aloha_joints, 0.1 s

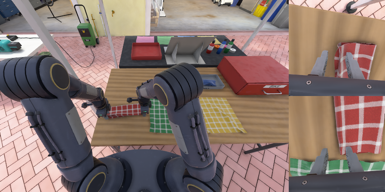R joints -52 52 -30 102 9 41 -73, 416 2 45, 0 0 -100, 100 9 0, 35. L joints -24 32 -38 118 -2 33 88, 394 252 46, 0 0 -100, 100 8 0, 35. Torso joints 465. Base. Head 0 52. Camera 48 1 692, 62 0 -78, 0 -100 0
[-0.426, 0.550, -0.660, 2.055, -0.030, 0.576, 1.530, 0.32, -0.904, 0.902, -0.527, 1.782, 0.160, 0.714, -1.268, 0.32, 0.465, 0.000, 0.000, 0.000, -0.001, 0.900]

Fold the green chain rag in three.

[-0.448, 0.528, -0.673, 2.010, -0.038, 0.648, 1.539, 0.34, -0.906, 0.881, -0.537, 1.740, 0.145, 0.776, -1.263, 0.34, 0.465, 0.000, 0.000, 0.000, -0.001, 0.900]
